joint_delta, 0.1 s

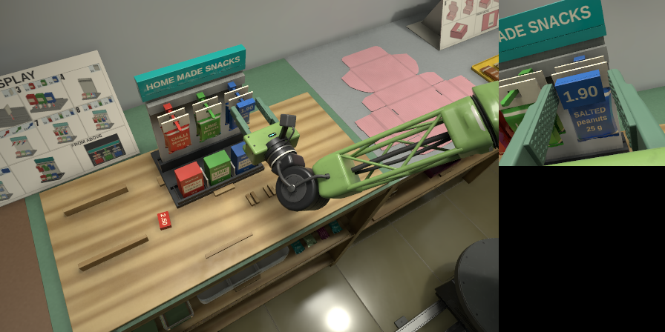R joints -12 54 77 -113 71 136, 1162 22 263, 66 -75 6, -75 -66 1, 54. Torso joints 554. Base. Camera 1066 561 806, 8 -57 -82, -98 -21 5

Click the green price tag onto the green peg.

R499500500501501500500 B500500500
